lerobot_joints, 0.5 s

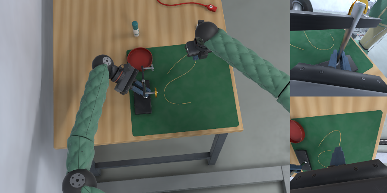R joints 91 -4 -89 44 94 -83 34, 992 214 94, 4 15 -99, 24 -96 -13, 0. L joints 85 51 -96 62 152 -99 73, 856 422 64, -41 -79 -45, -89 46 0, 12. Torso joints 547. Camera 208 339 1688, 36 5 -93, -2 -100 -6
{"right_j1.pos": 90.9, "right_j2.pos": -4.2, "right_j3.pos": -89.3, "right_j4.pos": 43.6, "right_j5.pos": 93.7, "right_j6.pos": -82.5, "right_j7.pos": 34.0, "right_grip.pos": 0, "left_j1.pos": 85.1, "left_j2.pos": 50.9, "left_j3.pos": -96.0, "left_j4.pos": 61.7, "left_j5.pos": 151.6, "left_j6.pos": -99.1, "left_j7.pos": 73.0, "left_grip.pos": 11, "t1.pos": 547.4}

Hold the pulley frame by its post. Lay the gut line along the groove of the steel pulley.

{"right_j1.pos": 88.3, "right_j2.pos": -6.6, "right_j3.pos": -93.4, "right_j4.pos": 37.2, "right_j5.pos": 91.1, "right_j6.pos": -86.2, "right_j7.pos": 41.2, "right_grip.pos": 1, "left_j1.pos": 84.9, "left_j2.pos": 50.7, "left_j3.pos": -96.1, "left_j4.pos": 61.6, "left_j5.pos": 151.5, "left_j6.pos": -99.1, "left_j7.pos": 72.8, "left_grip.pos": 0, "t1.pos": 551.1}
